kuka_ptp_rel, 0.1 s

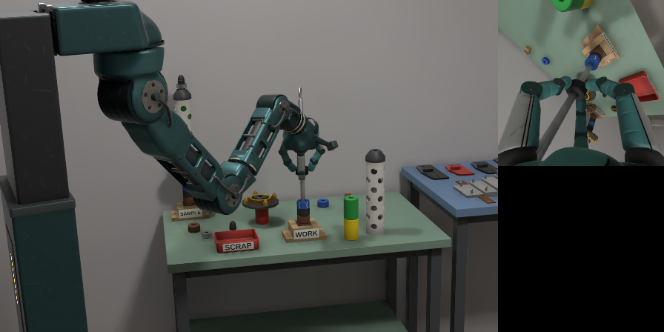R joints -30 36 96 -8 -76 -146, 584 313 189, 20 39 -90, -98 0 -22, 29, tips 0 -26 152, 15 9 150, -23 13 152. Torso joints 572. Base. Camera -251 -1392 721, 36 90 -26, 92 -38 -4

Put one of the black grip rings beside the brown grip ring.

PTP_REL {A1 0.01, A2 2.01, A3 0.82, A4 0.06, A5 -2.81, A6 -0.38}
GRIP(14.6)
